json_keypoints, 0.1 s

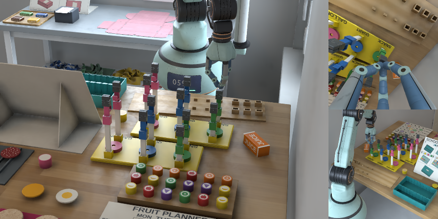R 483 193 178, 0 3 -100, 4 100 3, 0, tips 0 -7 147, 6 3 147, -6 3 147. Base. Camera 1990 338 862, -87 -19 -46, -22 98 1
{"arm": {"points": [482.4, 189.1, 297.7, 482.5, 182.8, 177.5, 483.3, 202.8, 178.1], "thumb": [0.0, -7.0, 146.7], "index": [5.8, 2.9, 146.9], "middle": [-5.5, 2.9, 147.2]}, "base": [0.0, 0.0, 0.000]}

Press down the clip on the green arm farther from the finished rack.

{"arm": {"points": [478.1, 186.6, 303.7, 478.2, 180.3, 183.5, 478.9, 200.3, 184.1], "thumb": [0.0, -1.0, 142.7], "index": [-5.2, -3.1, 139.9], "middle": [5.5, -3.1, 140.2]}, "base": [-0.1, 0.1, 0.000]}
